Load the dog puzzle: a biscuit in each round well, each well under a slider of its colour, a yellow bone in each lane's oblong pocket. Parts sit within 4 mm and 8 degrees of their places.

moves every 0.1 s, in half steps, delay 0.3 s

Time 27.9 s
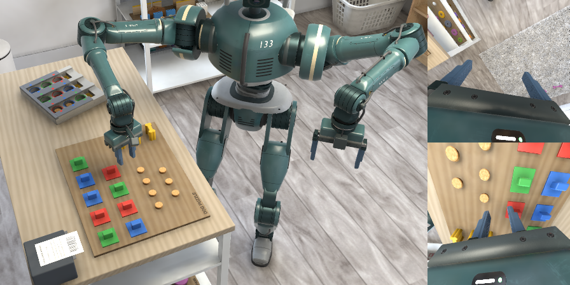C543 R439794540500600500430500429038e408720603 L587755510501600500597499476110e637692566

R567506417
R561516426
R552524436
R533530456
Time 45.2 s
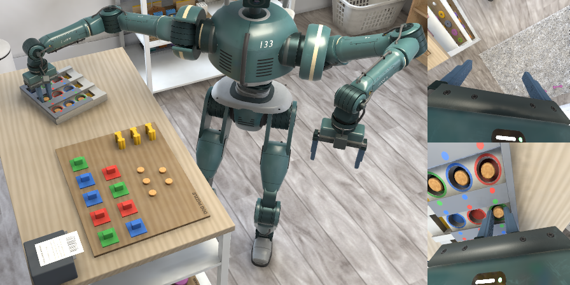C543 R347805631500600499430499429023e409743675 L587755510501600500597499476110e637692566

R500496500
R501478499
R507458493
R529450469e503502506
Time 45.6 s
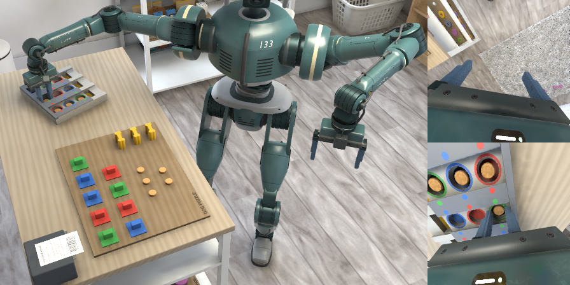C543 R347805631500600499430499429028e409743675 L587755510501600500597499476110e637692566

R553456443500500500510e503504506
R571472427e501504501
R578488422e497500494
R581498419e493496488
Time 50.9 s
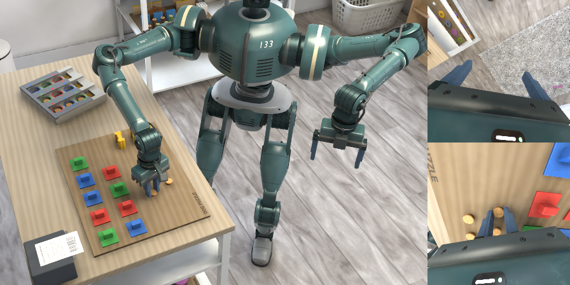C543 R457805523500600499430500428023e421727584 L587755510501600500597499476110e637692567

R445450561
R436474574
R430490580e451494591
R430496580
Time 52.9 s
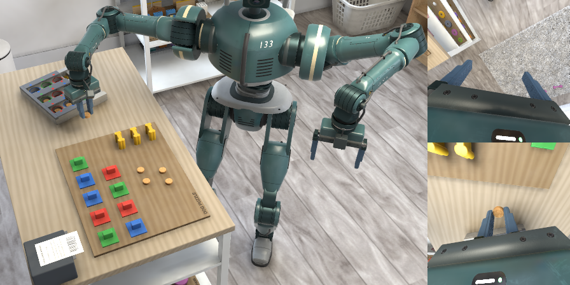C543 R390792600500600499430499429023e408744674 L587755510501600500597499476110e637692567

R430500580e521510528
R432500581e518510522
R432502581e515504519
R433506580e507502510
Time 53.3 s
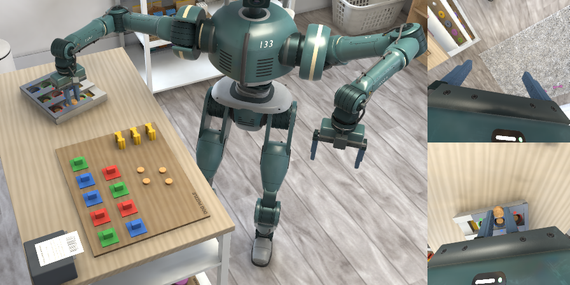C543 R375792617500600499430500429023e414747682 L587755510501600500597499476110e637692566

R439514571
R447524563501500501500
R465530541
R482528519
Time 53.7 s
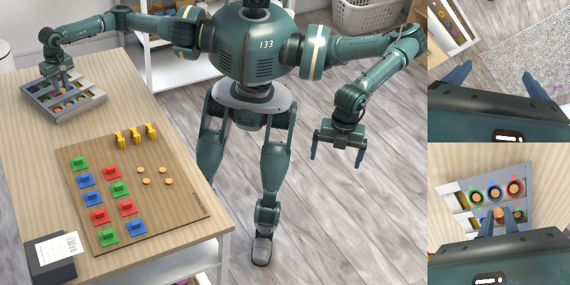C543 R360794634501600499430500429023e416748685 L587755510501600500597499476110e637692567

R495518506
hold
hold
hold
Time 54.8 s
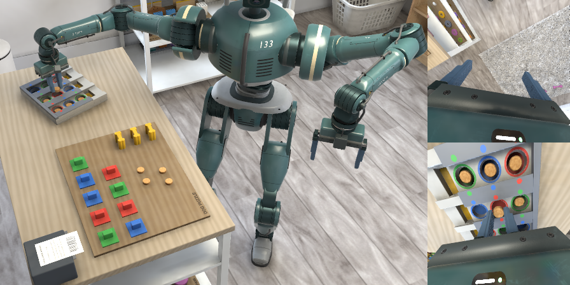C543 R355800640500600500430500429023e416747685 L587755510501600500597499476110e637692566

R499524501497500500500e503512500
R499528501
R499522501
R500512500
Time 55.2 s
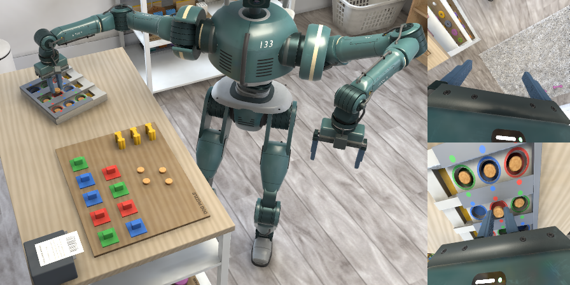C543 R355802640500600499430499429023e416748685 L587755510501600500597499476110e637692567

hold
hold
R500500500500500500505
hold
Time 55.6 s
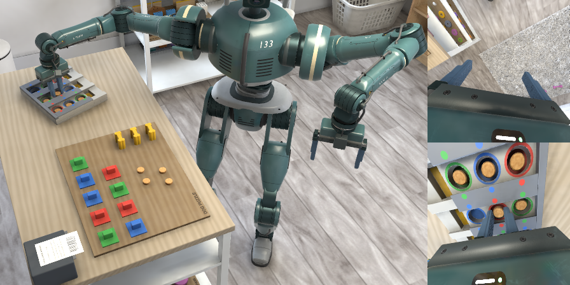C543 R355805640500600499429499429023e417749685 L587755510501600500597499476110e637692566

R501496499
R501478499
R507458493
R530450471e502496504
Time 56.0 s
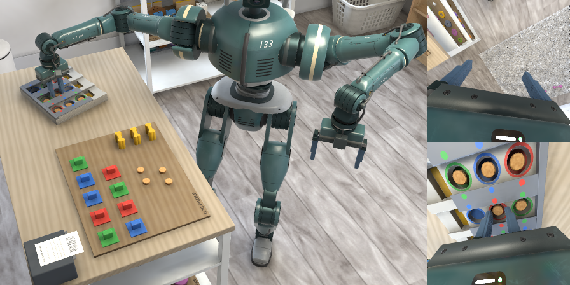C543 R355805640500600499429499429028e417749685 L587755510501600500597499476110e637692566

R556456446500500500510e503504503
R573472431e501508499
R580488424e497504494
R582498424e493500490
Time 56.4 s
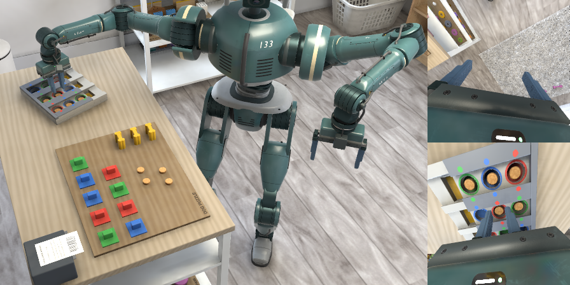C543 R362796634500600499430499429029e417748686 L587755510501600500597499476110e637693567

R584500422e487496485
R582500421e481492477
R581502422e476490470
R582502421e472486463
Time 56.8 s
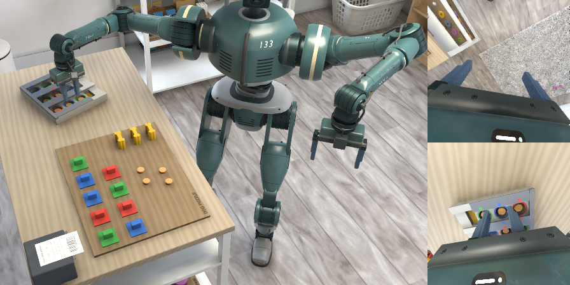C543 R379794618499600499430499429038e416748684 L587755510501600500597499476110e637692566

R582502421e467482453
R582500421e464476445
R582500421500498500500e461468433
R584500422
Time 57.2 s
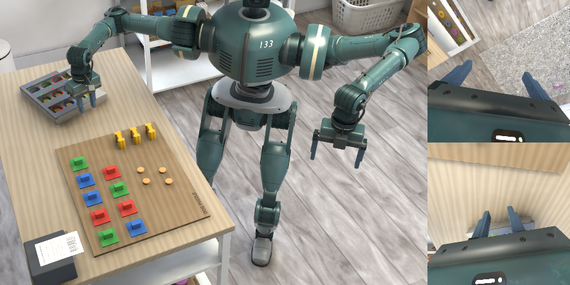C543 R397794601500600499429499429038e410745676 L587755510501600500597499476110e637692566

R584500422
R581500422
R581502422
R582500421
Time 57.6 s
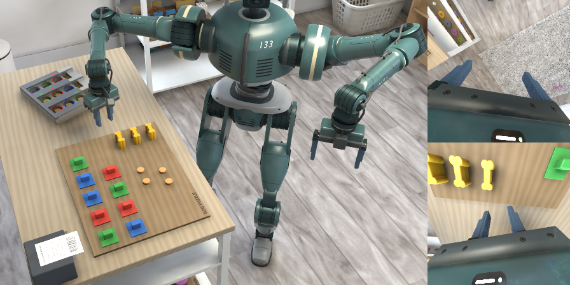C543 R415794585499600500430499429038e402737659 L587755510501600500597499476110e637692567

R582500421e498450383
R582500421
R582498421499500499500
R584500422
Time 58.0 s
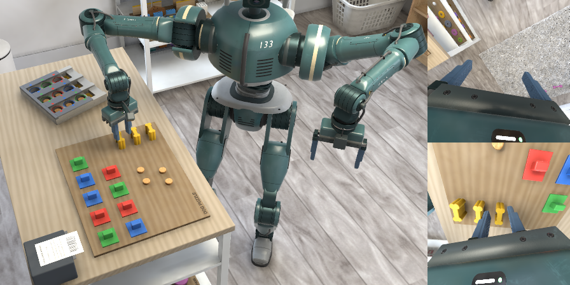C543 R433794569499600500430500429038e399727635 L587755510501600500597499476110e637692567

R581500422
R582502421e546482392
R581504422499498499500e555486398
R574516430e555494412
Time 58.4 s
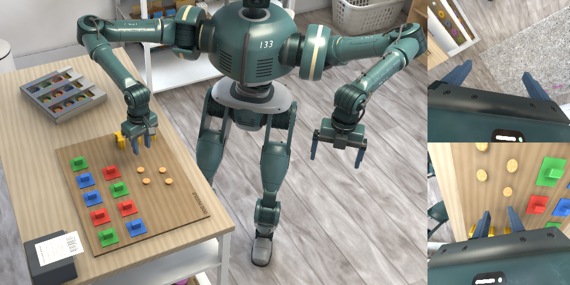C543 R450794553499600500430500429038e405720610 L587755510501600500597499476110e637692567

R563524441499500499500e551506428
R541530462e534516452
R519528480
R505518491
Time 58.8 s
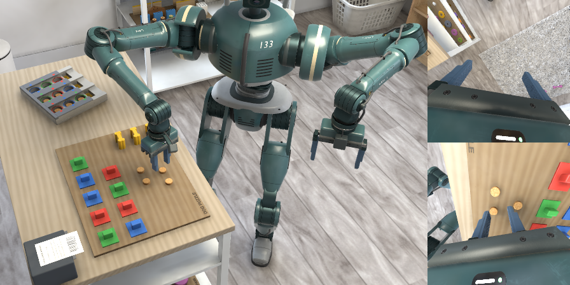C543 R467797538500600500430500428038e417719590 L587755510501600500597499476110e637693567

hold
hold
hold
hold
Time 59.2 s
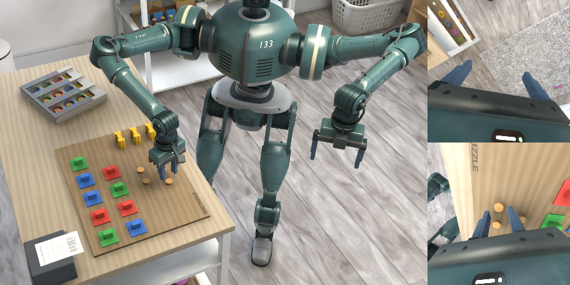C543 R469801535500600500430500429038e420721586 L587755510501600500597499476110e637692566

hold
R499500501
hold
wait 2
R501516501
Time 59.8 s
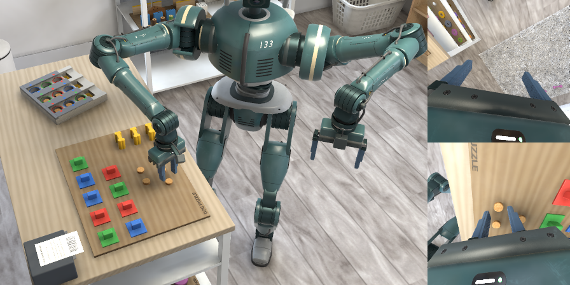C543 R469801536500600500430500428038e419721587 L587755510501600500597499476110e637692567

R503532500
R500534500
R500524500499500501483
R500512500
R501506501
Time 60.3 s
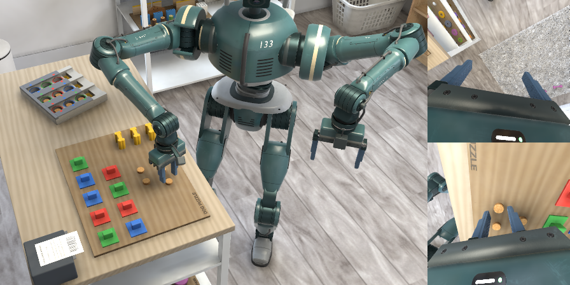C543 R469805536500600500430500428038e420724586 L587755510501600500597499476110e637692567

hold
R500502500
hold
R500502500500500500497
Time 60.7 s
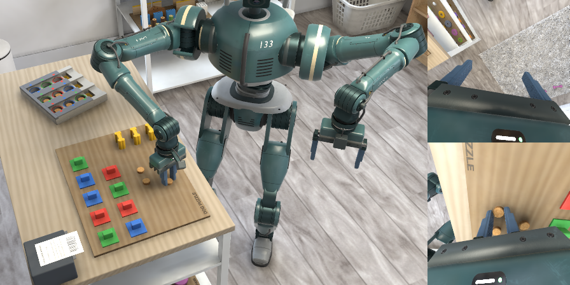C543 R469807536499600499430499428023e420725585 L587755510501600500597499476110e637692566

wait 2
R499480501
R495456506
R477436525
R456432547
R439450566e446478584
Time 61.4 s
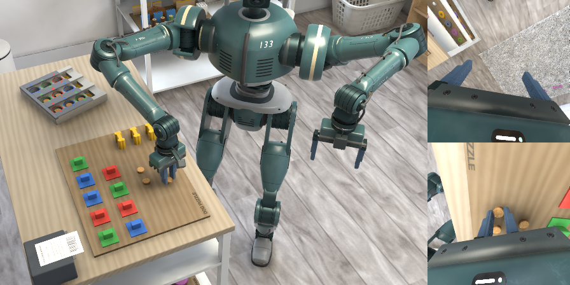C543 R469803536499600499430499428023e419723587 L587755510501600500597499476110e637692566

R428474577e445494597
R424492585e447504609
R424498585
R424500585
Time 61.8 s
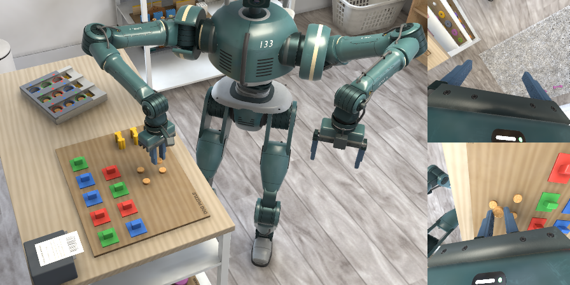C543 R457793549499600499430499429023e408718604 L587755510501600500597499476110e637692566

R422500586
R421500585
R421502585
R422502586503500500500
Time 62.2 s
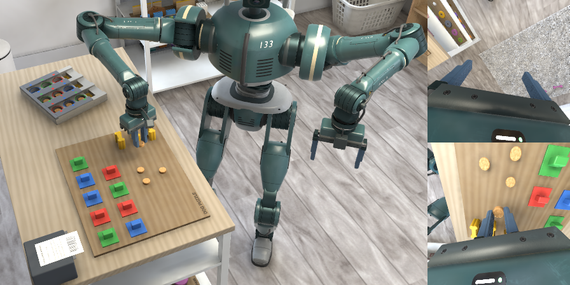C543 R440792567500600499430499428023e400724630 L587755510501600500597499476110e637692567

R422500586
R419500586
R419500586501502501500e545560605
R421500588e551558592
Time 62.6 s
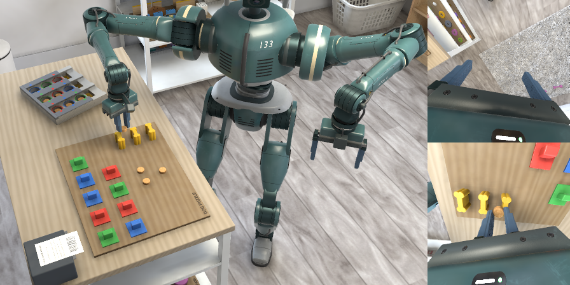C543 R424792585501600499430500428023e401736658 L587755510501600500597499476110e637692567

R422500586e552546579
R419500586e547520566
R418500588504500501500e542502558
R419500589e539490552
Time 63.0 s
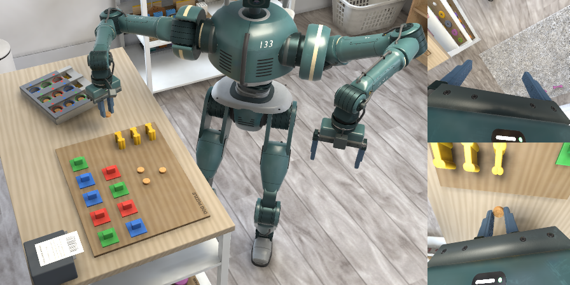C543 R407792603501600498430499429023e412748678 L587755510501600500597499476110e637692566

R421500588e536482547
R421498588e529486536
R419498586e523494525
R421500585e518500516
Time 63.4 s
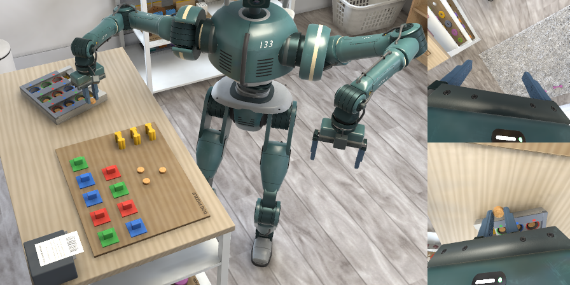C543 R390793621501600499430500429023e420747690 L587755510501600500597499476110e637692567

R422504583e512498511
R430514577e506500505
R441524566
R460530542
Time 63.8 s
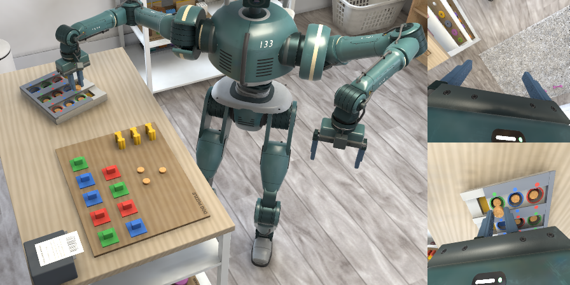C543 R373793639501600499430500429023e424746694 L587755510501600500597499476110e637692566

R480530522
R492520506
hold
R500500500
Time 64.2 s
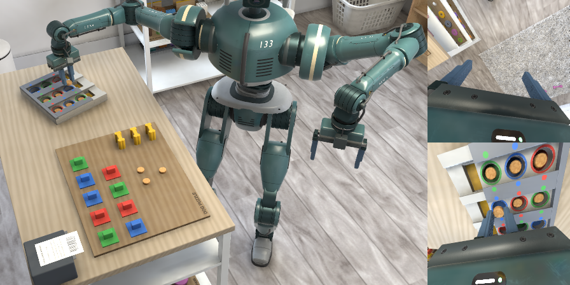C543 R364799648500600499430500429023e425746694 L587755510501600500597499476110e637692566

hold
R500502500
R500512500
R500524500497500500500
R500526500
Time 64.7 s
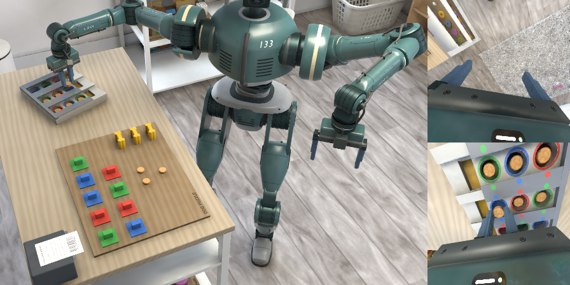C543 R364800649500600500430500429023e425746694 L587755510501600500597499476110e637692566

R500522500
R500512500e501510499
hold
hold
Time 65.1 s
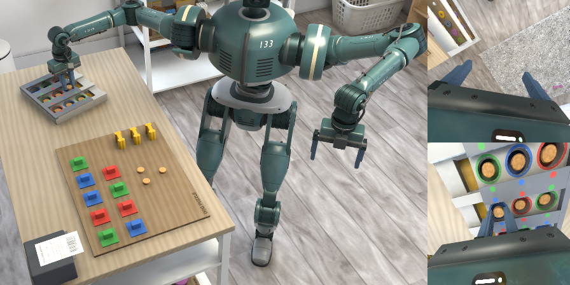C543 R364805649500600499430499429023e425747695 L587755510501600500597499476110e637692566

hold
R500500500500500500505
hold
hold
hold
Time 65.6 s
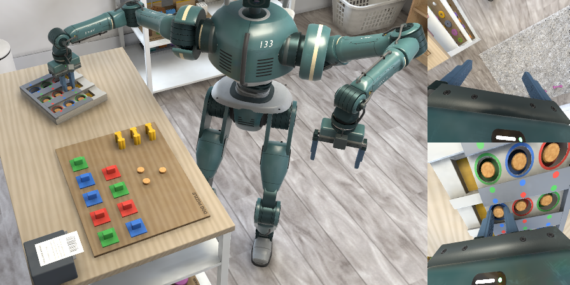C543 R364805649500600498430499429023e425748694 L587755510501600500597499476110e637692566

R500488500
R501466499
R515452478
R537452449e494492497
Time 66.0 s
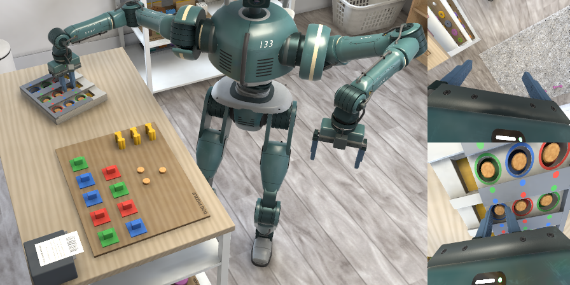C543 R364804649500600498430499429028e425748694 L587755510501600500597499476110e637692566

R554464425500500500510e491502492
R564482414e485500486
R568494410e481498482
R568500407e472500471
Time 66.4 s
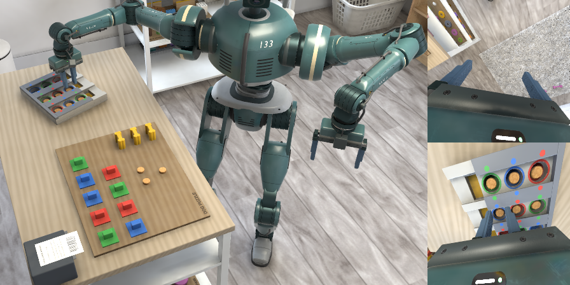C543 R371795639500600498430499429030e424746694 L587755510501600500597499476110e637692566

R568500407e468496467
R566502409e463492460
R568502410e459486450
R568500410e456484439
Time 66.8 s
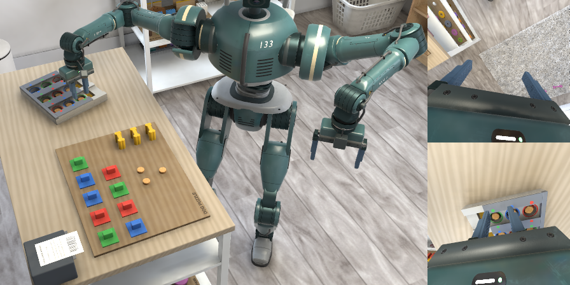C543 R388794618500600499430499429038e419746689 L587755510501600500597499476110e637693567

R568500407e454482432
R568500407
R569500409
R568500410
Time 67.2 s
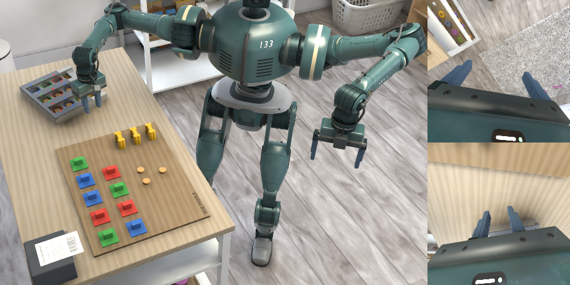C543 R403794598500600499430499429038e410742676 L587755510501600500597499476110e637692566

R568502410
R568500407
R568500407
R568500407
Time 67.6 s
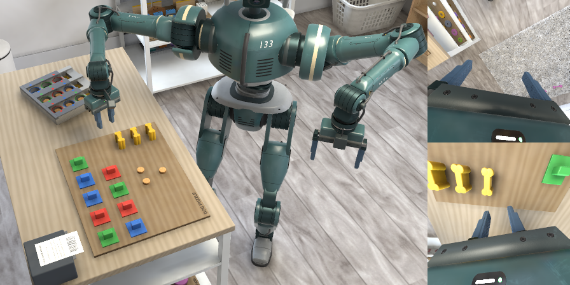C543 R417794579500600499430499429038e401735656 L587755510501600500597499476110e637692566

R568500410500498500500e505464381
R568500410
R566500409
R568504410499500499500
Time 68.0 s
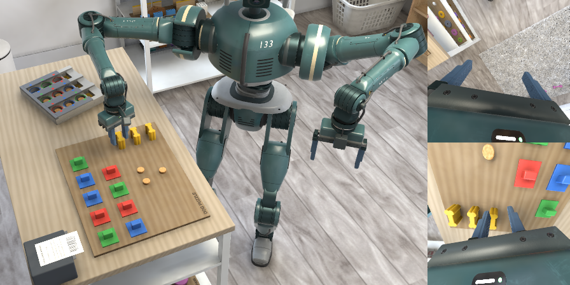C543 R430794562500600500430500429038e399727630 L587755510501600500597499476110e637692567

R564510414
R558520423
R543528442
R523530467
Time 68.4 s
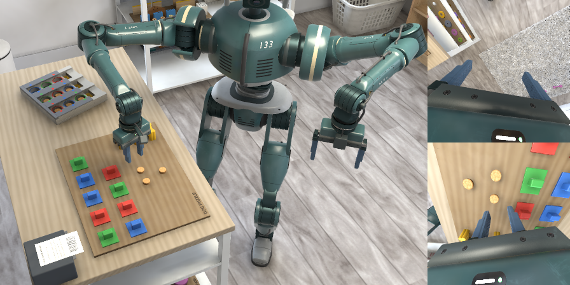C543 R445795544500600500430500429038e406724606 L587755510501600500597499476110e637693567

R508524486
R501512496
hold
hold
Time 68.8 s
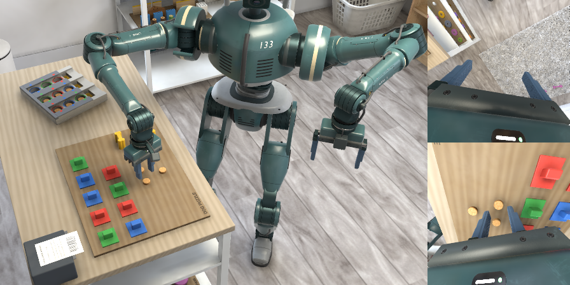C543 R451801535500600500430500429038e412726596 L587755510501600500597499476110e637693567

R501516501
R501532501
R500532500
R499522499500500500483
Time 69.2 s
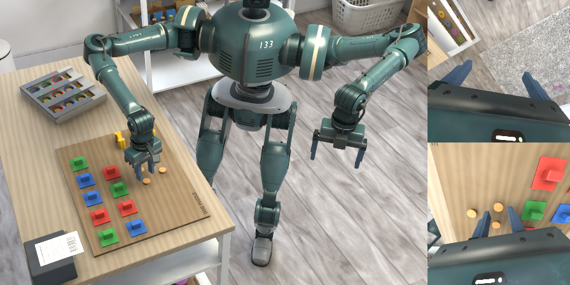C543 R451802535500600500430499429038e412727596 L587755510501600500597499476110e637693567

R500512500
R500506500e500498500
Re501494499
hold
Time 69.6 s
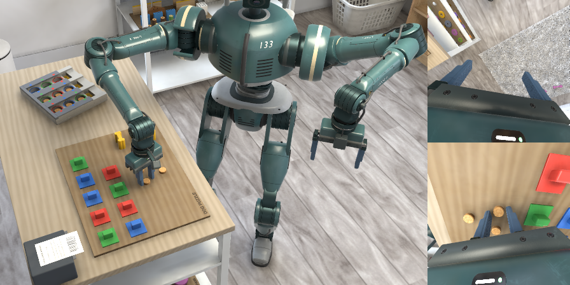C543 R451807535500600500430500429024e412729595 L587755510501600500597499476110e637693567

R500502500500500500497
hold
R500498500
R500480500
R496456504
R477438522
